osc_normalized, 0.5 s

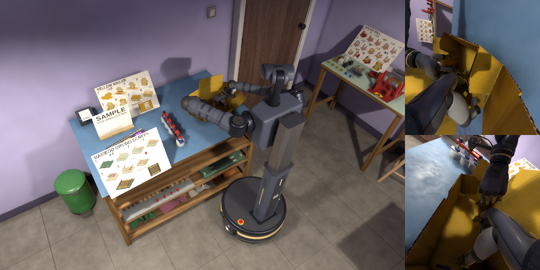R 582 -4 852, 0 0 -100, 27 96 0, 62, tips 19 -9 123, 15 93 127, 6 44 74, -10 40 66, -21 39 60. L 631 126 861, 60 0 -80, 28 94 21, 0, tips 22 -36 106, 19 -51 107, 7 -46 62, -10 -43 56, -22 -42 51. Base. Camera -803 984 2397, 58 -35 -74, -52 -85 0

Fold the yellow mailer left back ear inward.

[-0.092, 0.015, 0.621, 0.041, -0.046, -0.097, -0.50, -0.024, -0.018, 0.003, 0.005, 0.088, -0.020, 0.000, 0.000, 0.000, 0.000, 0.000, 0.000, 0.000, 0.000, 0.000, 0.000, 0.000, 0.000, 0.000, 0.000, 0.000, 1.00, 0.000, 0.000, 0.000, 0.000, 0.000, 0.000, 0.000, 0.000, 0.000, 0.000, 0.000, 0.000, 0.000, 0.000, 0.000, 0.001, 0.000, -0.001]
